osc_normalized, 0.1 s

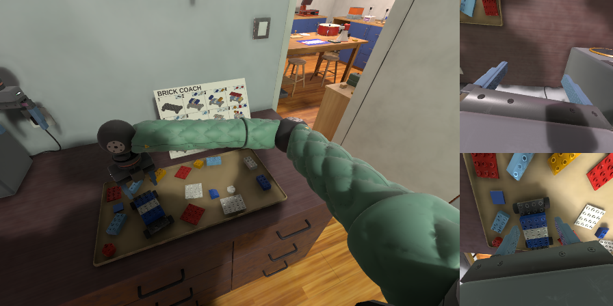R 589 184 102, 1 0 -100, 50 -87 0, 71. L 774 520 262, 0 0 -100, 0 100 0, 110. Camera 145 -11 606, 73 -16 -66, -21 -98 1

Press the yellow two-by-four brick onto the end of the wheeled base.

[0.143, -0.028, 0.004, 0.000, 0.001, 0.114, -0.30, 0.000, 0.001, 0.000, 0.000, 0.000, 0.000, -1.00]
